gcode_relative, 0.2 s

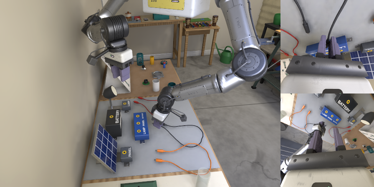R 492 87 364, 0 0 -100, 0 -100 0, 32. L 361 160 55, 10 -21 -97, 98 18 6, 11. Base. Camera 889 556 697, -60 -57 -57, -66 75 -6

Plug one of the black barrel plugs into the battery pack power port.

T2 G91 G1 X14.7 Y-23.3 Z27.4 A5.3 B-6.6 C-11.6 S0.4
